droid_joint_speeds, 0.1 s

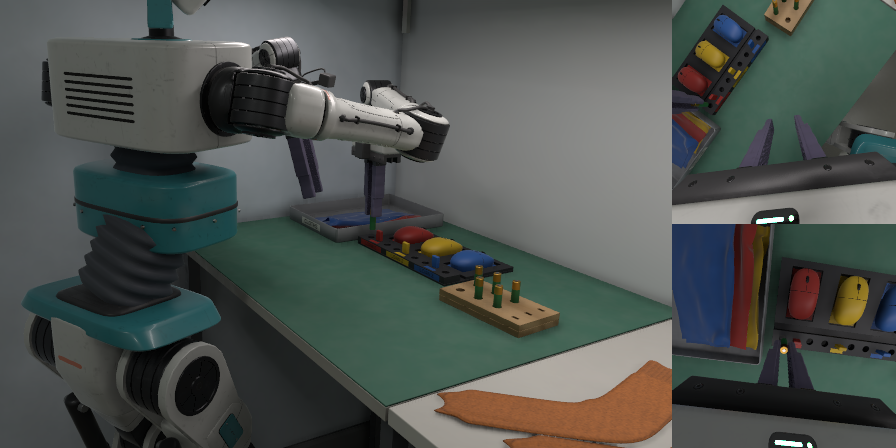R joints 76 28 -72 81 76 -99 75, 531 -158 83, -1 0 -100, -43 -90 1, 13. L joints 83 -9 -74 104 77 -97 39, 286 -164 177, 8 -25 -97, -94 -34 1, 39. Torso joints 340. Base. Camera -759 -920 474, 80 53 -27, 56 -83 2

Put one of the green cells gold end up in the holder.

[-0.07, 0.00, -0.03, -0.03, -0.06, 0.08, -0.03, 0.92, 0.00, 0.00, 0.00, 0.00, 0.00, 0.00, 0.00, 0.69, 0.000, 0.000, 0.000, 0.00]
